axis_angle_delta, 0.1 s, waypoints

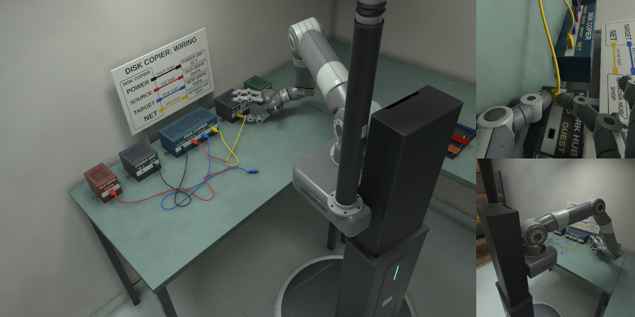R 705 -10 51, 43 84 -34, 26 24 93, 7, tips 0 -18 176, 30 95 176, 0 12 177, -30 95 176. Base. Camera -544 704 1082, 66 -35 -67, -53 -84 -9

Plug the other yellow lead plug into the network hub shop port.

position: 0.4 0.1 -0.3; rotation: -0.51 -0.22 0.83 0.2; gripper: 0.0; thumb: 0.0 1.1 -0.4; index: 0.0 0.0 0.0; middle: 0.0 -1.5 -0.6; ring: 0.0 0.0 0.0
base: 0.0 0.0 0.0
